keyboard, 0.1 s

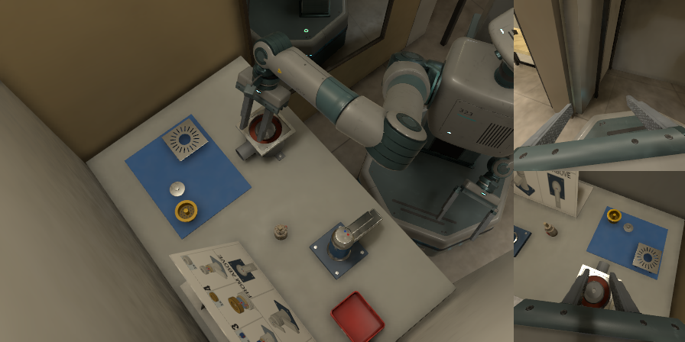R -100 1194 591, -25 92 -31, -79 0 62, 47. L 578 1800 479, -53 50 -69, -85 -23 48, 128. Base. Camera 2150, -7 93 37, 100 7 0

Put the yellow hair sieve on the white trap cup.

R> a16 f4 s16 x7
